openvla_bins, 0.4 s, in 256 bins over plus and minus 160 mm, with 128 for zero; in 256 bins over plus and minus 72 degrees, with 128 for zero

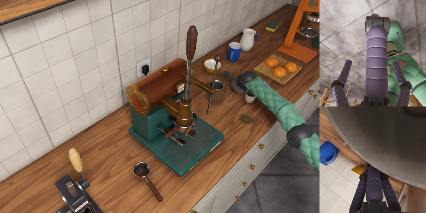R 418 -106 1490, 3 8 100, -5 100 -8, 2. L 120 558 772, 0 71 71, 2 -71 71, 102. Camera 995, 0 -71 -71

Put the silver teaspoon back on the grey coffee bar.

128 116 139 139 129 127 0 128 128 128 128 128 128 255
